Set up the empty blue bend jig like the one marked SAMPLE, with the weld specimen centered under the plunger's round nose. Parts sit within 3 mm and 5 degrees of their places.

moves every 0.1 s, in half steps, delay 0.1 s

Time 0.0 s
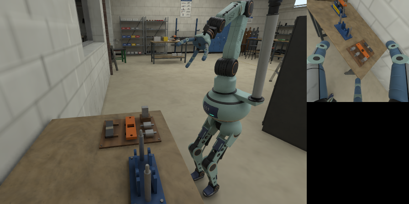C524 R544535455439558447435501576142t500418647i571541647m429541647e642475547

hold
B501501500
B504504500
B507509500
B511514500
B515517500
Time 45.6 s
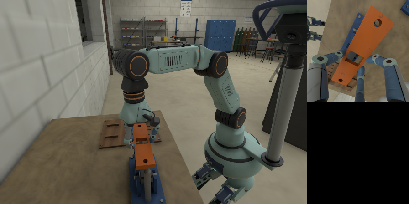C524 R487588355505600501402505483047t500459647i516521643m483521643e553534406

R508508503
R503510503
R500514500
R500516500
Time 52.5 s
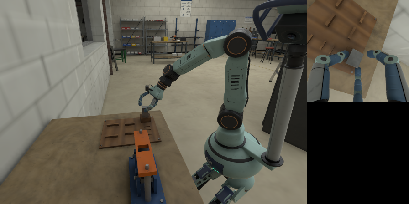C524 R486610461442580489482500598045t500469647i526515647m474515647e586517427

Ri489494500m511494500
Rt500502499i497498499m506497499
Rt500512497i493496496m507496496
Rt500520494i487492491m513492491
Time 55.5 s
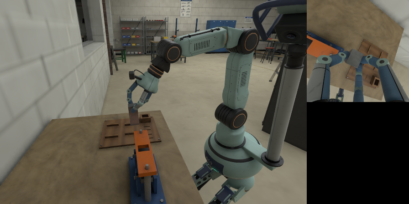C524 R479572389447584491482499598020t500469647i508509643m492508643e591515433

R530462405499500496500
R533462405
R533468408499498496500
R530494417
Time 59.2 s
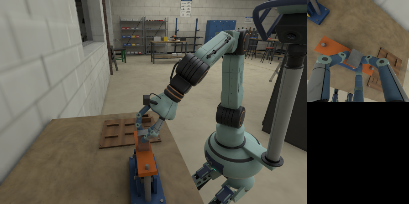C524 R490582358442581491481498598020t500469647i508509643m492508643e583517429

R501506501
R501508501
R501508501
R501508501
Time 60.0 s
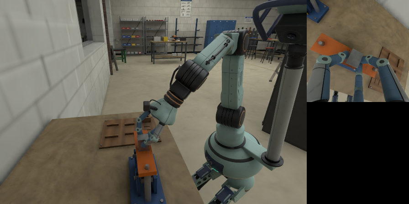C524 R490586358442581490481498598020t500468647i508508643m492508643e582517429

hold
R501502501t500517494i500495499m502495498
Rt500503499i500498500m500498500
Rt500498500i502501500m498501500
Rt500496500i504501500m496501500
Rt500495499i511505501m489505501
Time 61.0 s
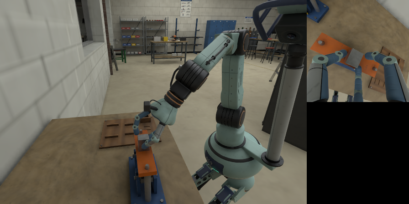C524 R490586358442581490481498598049t500463646i526516646m474516646e582517429

R504484496i513506501m486507501
R507470496
R511456500t500497500i506503500m494503500
R517444503
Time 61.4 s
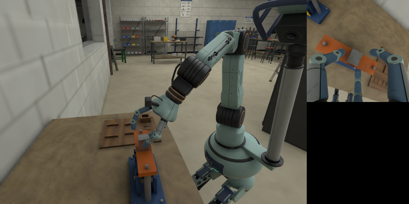C524 R492580358442581490481498598072t500456647i538522647m462522646e583517430

R521432504
R524422504
R525412503
R525408503
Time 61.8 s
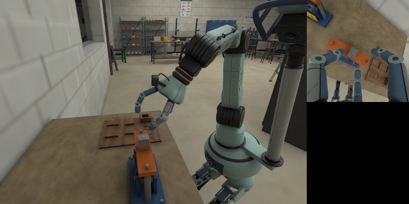C524 R497563359442581490481498598073t500455647i539522647m461522647e586516434

R524414504
R520426506
R514446503
R508468500
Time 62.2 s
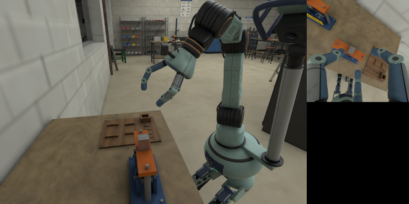C524 R502546360442581490481498598073t500455647i539522647m461522647e586516435

R503486500
hold
hold
hold
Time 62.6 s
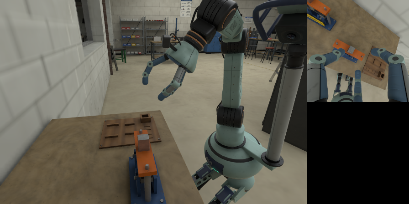C524 R502545360442581490481498598073t500455647i539522647m461522647e586516435

hold
hold
hold
hold
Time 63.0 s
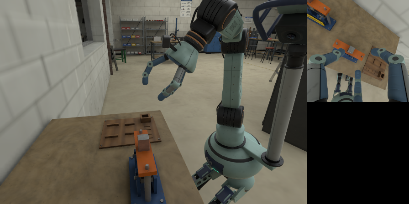C524 R502545360442581490481498598073t500455647i539522647m461522647e586516435

hold
hold
hold
hold
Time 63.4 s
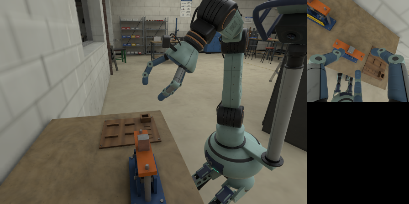C524 R502545360442581490481498598073t500455647i539522647m461522647e586516435

done
